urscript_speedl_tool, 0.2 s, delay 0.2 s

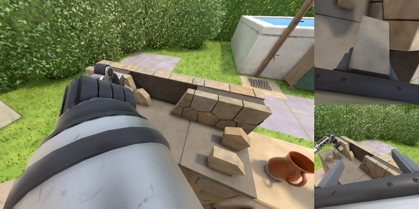R 360 54 -14, -37 7 93, 87 -33 37, 110. L -219 395 542, 9 87 49, 40 -48 78, 52. Base. Head 63 43. Camera 1359, 0 69 72, 100 0 0

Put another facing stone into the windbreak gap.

speedl(in_tool([0.000, 0.000, 0.000, 0.00, 0.00, 0.00]), a=5) # right
rq_move(0) # right
speedl(in_tool([-0.215, 0.102, 0.040, 0.31, -0.51, -0.19]), a=5) # left
rq_move(172) # left
set_base([0.000, 0.000, 0.00])
set_head([0.00, 0.00])
